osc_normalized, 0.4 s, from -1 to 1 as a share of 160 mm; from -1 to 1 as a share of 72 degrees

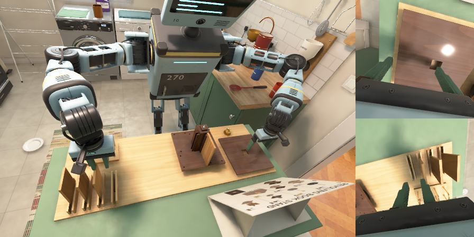R 555 -416 223, 0 0 -100, 0 -100 0, 28. L 497 329 73, 0 0 -100, -1 -100 0, 104. Base. Camera 880 -309 749, -66 27 -70, 25 96 13

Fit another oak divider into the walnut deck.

[0.008, -0.153, -0.185, 0.000, 0.000, 0.000, 0.49, 0.000, 0.000, 0.000, 0.000, 0.000, 0.000, -0.89, 0.000, 0.000, 0.000]
